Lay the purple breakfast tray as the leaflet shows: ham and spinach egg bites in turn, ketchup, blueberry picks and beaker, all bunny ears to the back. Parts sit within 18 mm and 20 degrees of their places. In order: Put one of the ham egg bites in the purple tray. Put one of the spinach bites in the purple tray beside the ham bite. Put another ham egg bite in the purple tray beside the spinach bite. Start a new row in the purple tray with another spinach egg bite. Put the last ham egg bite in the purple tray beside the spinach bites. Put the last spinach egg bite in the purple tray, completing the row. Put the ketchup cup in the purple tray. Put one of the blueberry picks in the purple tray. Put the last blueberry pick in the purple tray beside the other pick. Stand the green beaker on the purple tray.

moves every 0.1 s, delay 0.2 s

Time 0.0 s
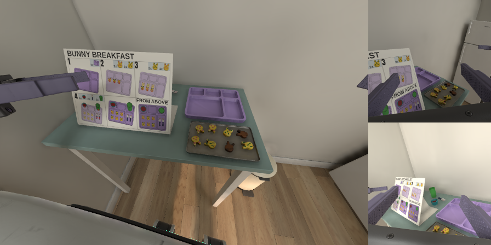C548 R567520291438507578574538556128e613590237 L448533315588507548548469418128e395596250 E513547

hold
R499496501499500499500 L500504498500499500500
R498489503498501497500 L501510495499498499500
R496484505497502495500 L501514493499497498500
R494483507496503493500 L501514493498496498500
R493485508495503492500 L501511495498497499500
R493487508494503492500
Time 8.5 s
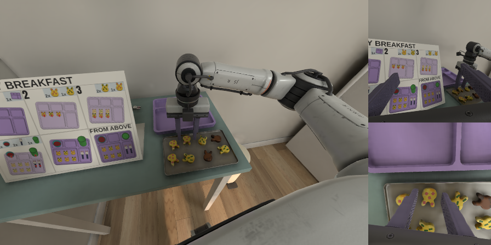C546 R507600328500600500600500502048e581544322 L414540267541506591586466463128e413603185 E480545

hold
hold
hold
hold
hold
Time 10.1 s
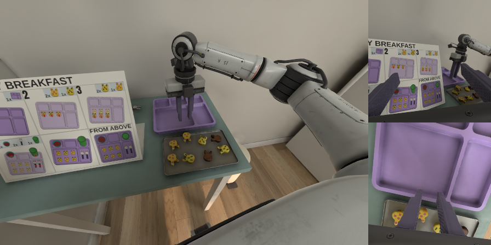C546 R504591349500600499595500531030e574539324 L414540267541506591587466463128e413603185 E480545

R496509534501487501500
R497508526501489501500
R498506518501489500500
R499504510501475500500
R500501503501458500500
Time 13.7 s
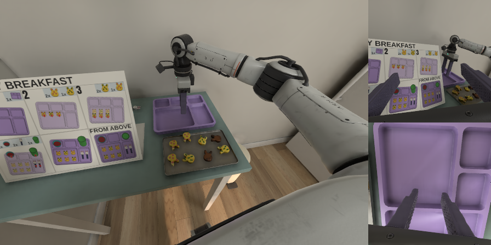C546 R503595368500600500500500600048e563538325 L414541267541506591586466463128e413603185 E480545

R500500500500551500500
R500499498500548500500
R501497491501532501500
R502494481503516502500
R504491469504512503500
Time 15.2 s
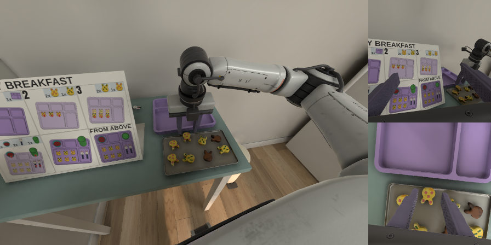C546 R507592330496598520599501516048e583540322 L414540267541506591586466463128e413603185 E480545

hold
R499509500499501500500
R499518500499502500500
R499519502
R500516503500501500482
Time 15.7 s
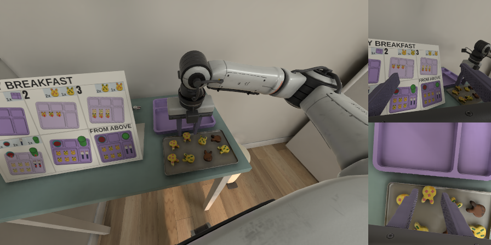C546 R507595330496598519599501514048e583541322 L414541267541506591586466463128e413603185 E480545

R500511502
R500506501
hold
hold
hold
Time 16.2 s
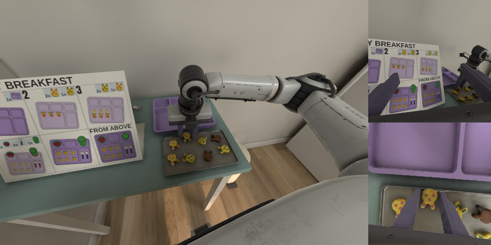C546 R507601331497598519599501513031e583545321 L414541267541506591586466463128e413603185 E480545

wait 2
R500490500e500490501
R500479502499499500500e500487501
R499474509498496500500e498487501
R498476518497493499500
R496484530496489499500
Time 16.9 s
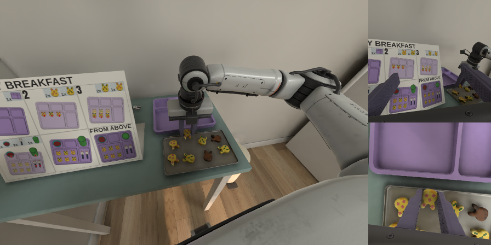C546 R507595332496598518599501514031e583542322 L414541267541506591586466463128e413604185 E480545

R495494539495486498500
R495502545494485498500
R495505546494484498500
R496508544495484497500
R496511540496485497500
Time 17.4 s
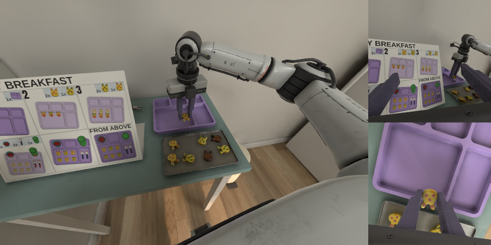C546 R504590351496600507593501537031e578538323 L414540267541506591587466463128e413603185 E480545

R496511532498489498500
R498508523499489498500
R499504512500474499500
R499502504501457500500
R500501501501450500500
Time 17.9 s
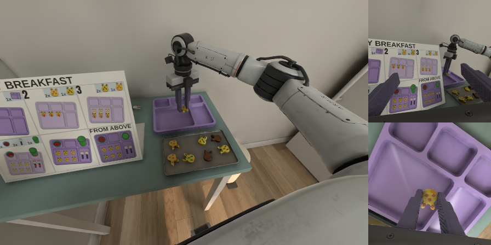C546 R503595368500600499579501561031e563538325 L414540267541506591587466463128e413603185 E480545

R500500500501449500500
R500500500501449501500
R500500500500449501500
R500500500500449500500
R500500500500449500500
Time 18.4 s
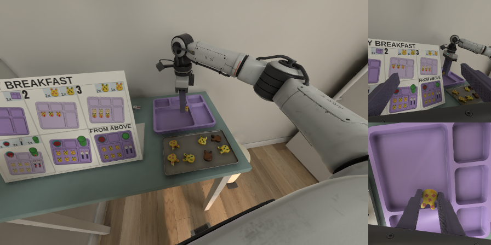C546 R503595369500600500496500600031e563537325 L414540267541506591586466463128e413603185 E480545

R500500500500449500500
R500500500500449500500
R500500500500448500500
R500500500500448500500
R500500500500449500500
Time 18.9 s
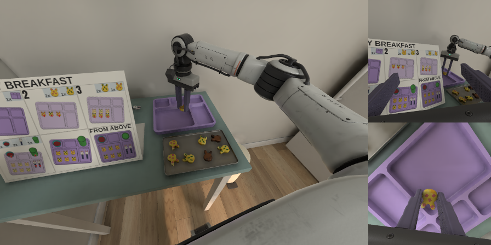C546 R502595369500600500415500553031e563537325 L414540267541506591586466463128e413603185 E480545

R500500499500453500500
R500500500500471500500
R500500500500490500500
hold
hold
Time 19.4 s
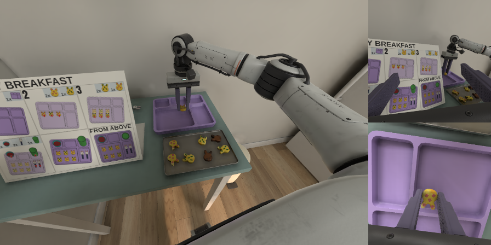C546 R503595369500600500402500480031e563536325 L414540267541506591586466463128e413603185 E480545

R500511500
R500521500501500500507
R501519501
R501509501500500500500
R500504500
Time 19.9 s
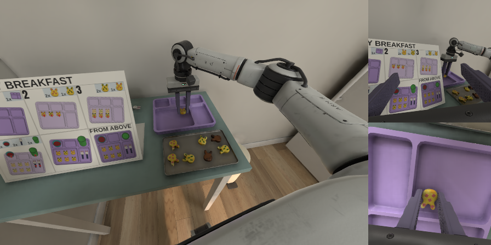C546 R502601369500600500402500480031e563539325 L414540267541506591586466463128e413603185 E480545

hold
hold
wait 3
R500489500
R501478499
R505473493500503500500
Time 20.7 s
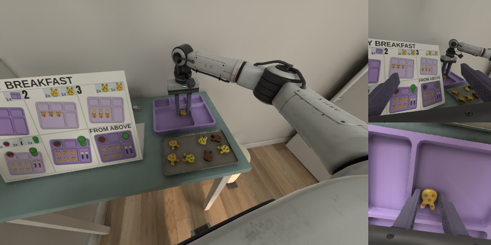C546 R503602369500600500402500480038e563540325 L414540267541506591586466463128e413603185 E480545

R511474486500507500505
R518481477500511500500
R523490470499514500500
R527495466499516500500
R528497465499517500500
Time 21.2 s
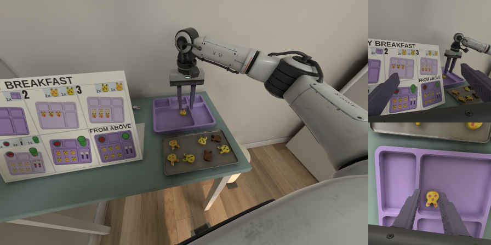C546 R507590363500600501401500490043e571535324 L414540267541506591586466463128e413603185 E480545

R528498464499518500500
R528500463499518499500
R528502463499517499500
R528503463498517500500
R528505464498518500500
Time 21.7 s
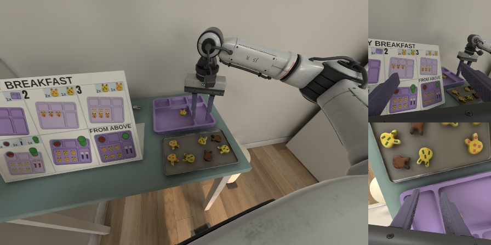C546 R522588344500600502403500522043e592536319 L414540267541506591586466463128e413603185 E480545

R528507464499517500500
R526508466499516500500
R523508469499515500500
R518508476499512500500
R513506483499510500500
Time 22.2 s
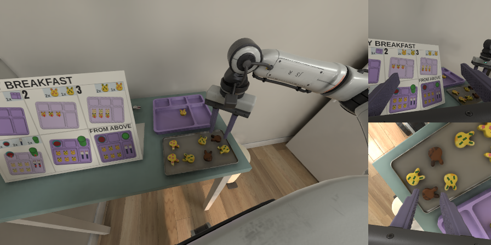C546 R538591324500600501415499552043e610538308 L414540267541506591586466463128e413603185 E480545

R507503491499520500500e507497494
R502501498499532500500e501497500
R500500501499537500500
R500500500499535500500
R500500500500522500500
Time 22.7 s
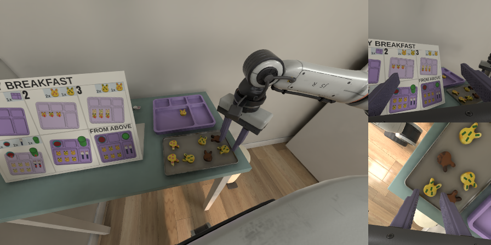C546 R544593316500600501440499580043e617538303 L414541267541506591586466463128e413603185 E480545

R500500500500508500500
hold
hold
R500510500500502500500
R500519499500505500500
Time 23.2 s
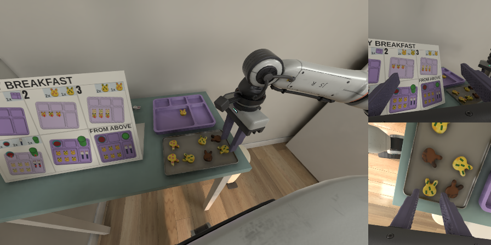C546 R544593316500600500470500596043e617538303 L414540267541506591586466463128e413603185 E480545

R500519499
R500514500500501500487
R499510500
R500506500
hold
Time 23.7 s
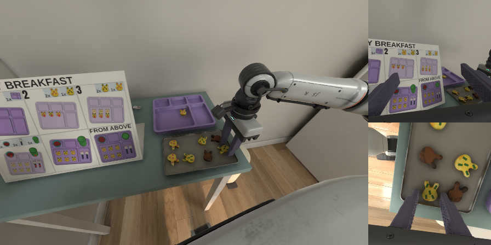C546 R544601316500600500475500597043e617540302 L414540267541506591586466463128e413603185 E480545

hold
hold
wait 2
R500490500
R498479501e498491503
R493473507500504500500e491489510
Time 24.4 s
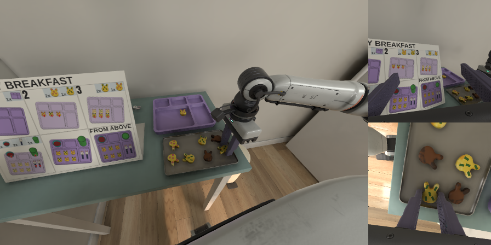C546 R544602316500600500475500597031e617541302 L414540267541506591586466463128e413603185 E480545

R485474514500508500500e483491515
R477482522500512500500e475494521
R470490528500515500500e469497524
R466496532500518500500e464496524
R464497534500519500500
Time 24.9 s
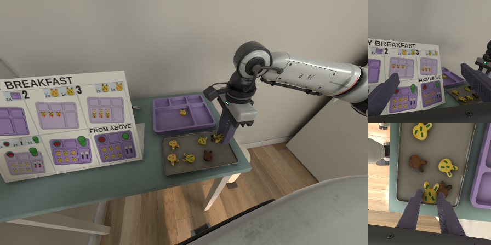C546 R537590322500600500486500599031e610536308 L414540267541506591586466463128e413603185 E480545

R464498534501519500500
R464501534501519500500
R464503535501519500500
R464504535501519500500
R464506535501519501500
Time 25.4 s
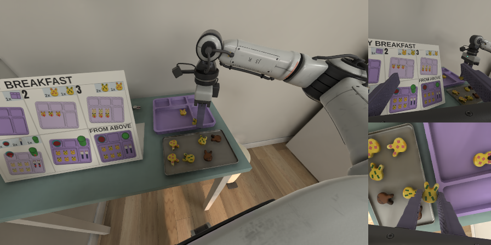C546 R518589340500600499521501598031e589534320 L414540267541506591587466463128e413603185 E480545

R464508535501519501500
R466510532501518500500
R469510529502516500500
R476509523502512500500
R484508517501511500500
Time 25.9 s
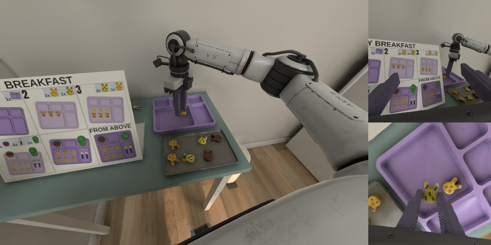C546 R498592359500600499554501584031e563534325 L414540267541506591587466463128e413603185 E480545

R492505510501523501500
R498501504501536501500
R500500501501541500500
R500500500501539500500
R500500500501524500500
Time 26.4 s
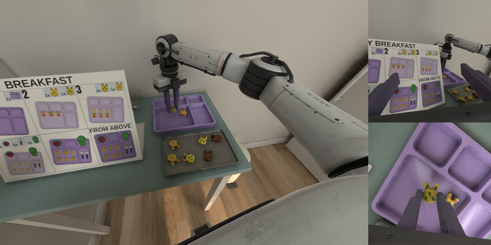C546 R490595366500600499583500555031e552535324 L414540267541506591587466463128e413603185 E480545

R500500500500509500500
hold
hold
R500511500
R501521500500500500507
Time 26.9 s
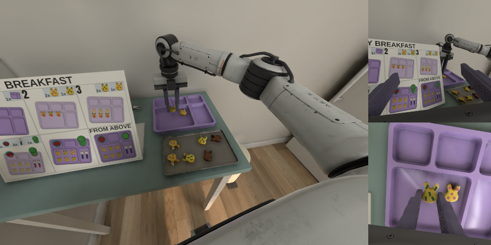C546 R490595366500600500598500520031e552535324 L414540267541506591586466463128e413603185 E480545

R501519500
R500510500
hold
hold
hold
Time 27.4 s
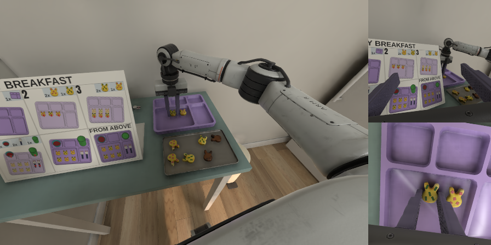C546 R490602366500600500598500520031e552539324 L414540267541506591586466463128e413603185 E480545

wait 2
R500489500
R500479498
R500473491500503500500
R502475483500507500511
R503482473500511500500
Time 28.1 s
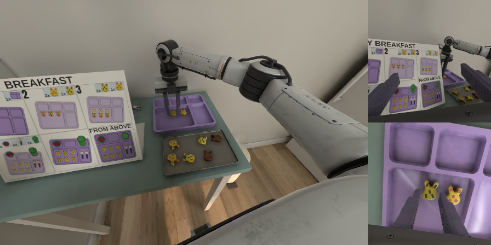C546 R490597366500600500598500520038e552536324 L414540267541506591586466463128e413603185 E480545

R504491463500514500500
R504496458499516500500
R504499456499516500500
R503502456499517500500
R504505456499517500500
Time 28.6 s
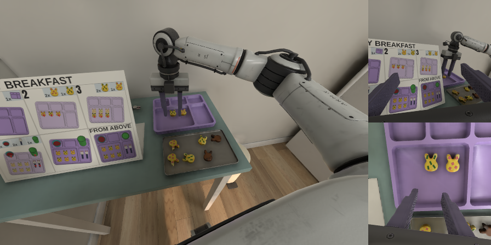C546 R492589352500600501600500501049e562534325 L414540267541506591586466463128e413603185 E480545

R504507458499516500500
R503508462499514499500
R502507471499511499500
R502506480499511500500
R501504489499522500500
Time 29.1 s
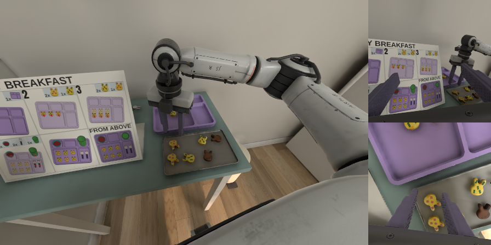C546 R494591326500600501595501468049e568536324 L414540267541506591586466463128e413603185 E480545

R500502496499534500500
R499500500499540500500e500496500
R500500501499539500500
R500500500500524500500
R500500500500508500500
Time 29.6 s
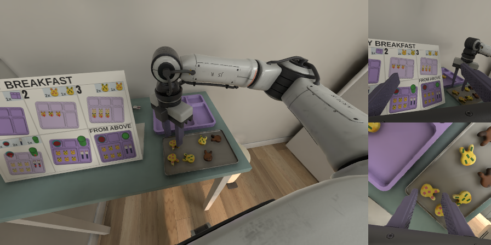C546 R494593321500600500568500427049e569536324 L414540267541506591586466463128e413603185 E480545

hold
hold
R500510500
R499519499
R500519499
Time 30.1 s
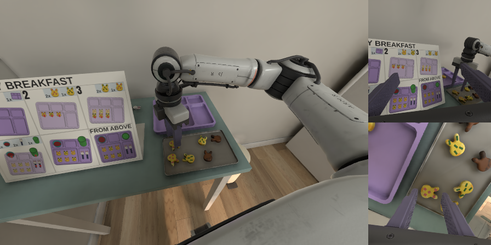C546 R494594321500600500551500414049e569536324 L414541267541506591586466463128e414603185 E480545

R500514500500500500490
R500510500
R500506500
hold
hold
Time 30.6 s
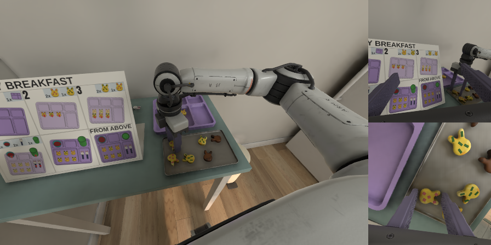C546 R494602321500600500551500414049e569540324 L414541267541506591586466463128e413603185 E480545

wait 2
R500492500
R499481502
R496474509500497500500
R493474517500493500500
R490483528500488500500
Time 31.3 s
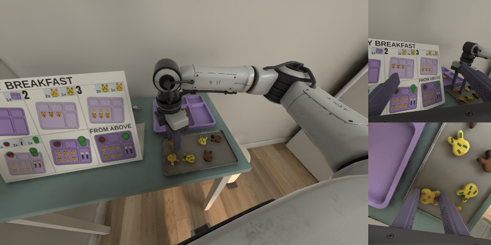C546 R494598321500600500551500414041e569538324 L414541267541506591586466463128e414603185 E480545

R487492536500485500500
R485498541500484500500
R483500543501483501500
R483503544501482501500
R484506543501482500500
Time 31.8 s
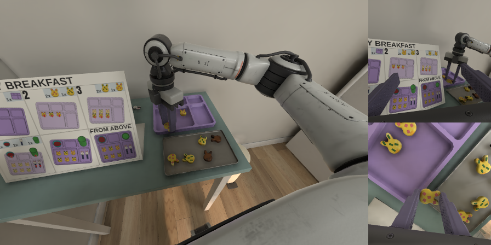C546 R488590337501600499569499428041e561534325 L414541267541506591587466463128e413603185 E480545

R484508541501483500500
R485509538501485501500
R489509530502488501500
R492508521502488500500
R496504511501476500500
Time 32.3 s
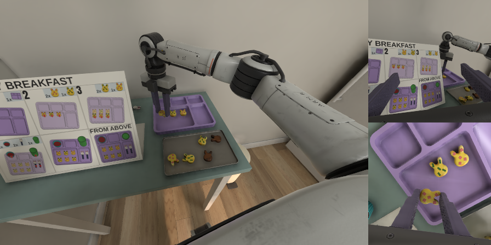C546 R479593360500600498589499454041e543534322 L414541267541506591587466463128e414603185 E480545

R498502504501461501500
R500500501501454501500
R501500500501453500500
R500500500501453500500
R500500500500453500500
